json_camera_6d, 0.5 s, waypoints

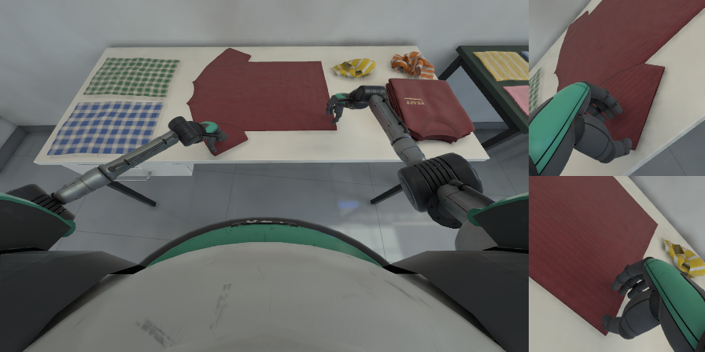R 289 -255 756, 0 43 90, -16 -89 43, 40, tips 15 19 125, 21 74 125, 4 74 126, -12 75 122, -28 77 109. L -192 -127 703, 0 44 90, -13 89 -44, 40, tips 15 -20 124, 21 -75 125, 4 -74 125, -12 -75 122, -27 -77 109. Base. Head 0 63. Camera 1405, 0 -43 -90
{"right": {"position": [0.289, -0.255, 0.756], "rotation": [-0.987, 0.146, -0.069, -0.162, -0.891, 0.425], "gripper": 0.040, "thumb": [0.015, 0.019, 0.125], "index": [0.021, 0.074, 0.125], "middle": [0.004, 0.074, 0.126], "ring": [-0.012, 0.075, 0.122], "little": [-0.028, 0.077, 0.109]}, "left": {"position": [-0.192, -0.127, 0.703], "rotation": [0.991, 0.122, -0.057, -0.134, 0.890, -0.436], "gripper": 0.040, "thumb": [0.015, -0.020, 0.124], "index": [0.021, -0.075, 0.125], "middle": [0.004, -0.074, 0.125], "ring": [-0.012, -0.075, 0.122], "little": [-0.027, -0.077, 0.109]}, "base": [0.000, 0.000, 0.000], "head": [-0.001, 1.100]}

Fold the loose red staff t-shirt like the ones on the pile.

{"right": {"position": [0.289, -0.245, 0.784], "rotation": [-0.987, 0.145, -0.069, -0.160, -0.891, 0.424], "gripper": 0.040, "thumb": [0.015, 0.019, 0.125], "index": [0.021, 0.074, 0.126], "middle": [0.004, 0.074, 0.126], "ring": [-0.012, 0.075, 0.122], "little": [-0.028, 0.077, 0.109]}, "left": {"position": [-0.192, -0.114, 0.729], "rotation": [0.991, 0.121, -0.056, -0.133, 0.891, -0.435], "gripper": 0.040, "thumb": [0.015, -0.019, 0.124], "index": [0.021, -0.074, 0.126], "middle": [0.004, -0.074, 0.125], "ring": [-0.012, -0.075, 0.122], "little": [-0.027, -0.077, 0.109]}, "base": [0.000, 0.000, 0.000], "head": [-0.002, 1.099]}
